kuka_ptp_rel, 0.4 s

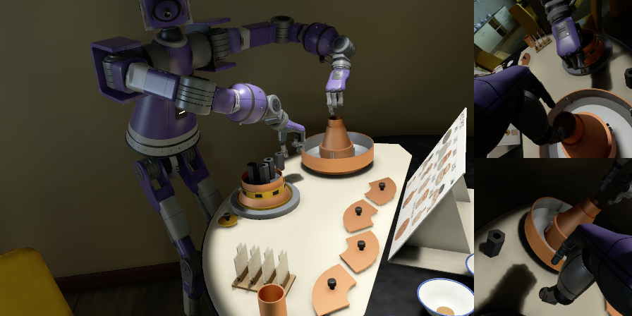R joints 104 -1 -114 93 66 -32 23, 351 210 117, 0 0 -100, 10 99 0, 27, tips 14 18 124, 15 75 126, 6 43 74, -10 40 66. L joints 111 87 -102 93 127 -65 -77, 396 399 216, 0 -1 -100, -34 94 -1, 23, tips 15 -21 124, 15 -73 126, 6 -44 74, -10 -40 66. Torso joints 472. Base. Camera 1248 -812 712, -70 60 -40, 69 71 -14

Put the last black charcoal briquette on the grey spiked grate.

R: PTP_REL {A1 -17.50, A2 -3.78, A3 10.67, A4 3.96, A5 -18.01, A6 -17.88, A7 4.59}
L: PTP_REL {A1 -0.22, A2 -0.28, A3 -0.21, A4 -1.39, A5 0.59, A6 -0.36, A7 -1.24}
L: GRIP(22.0)
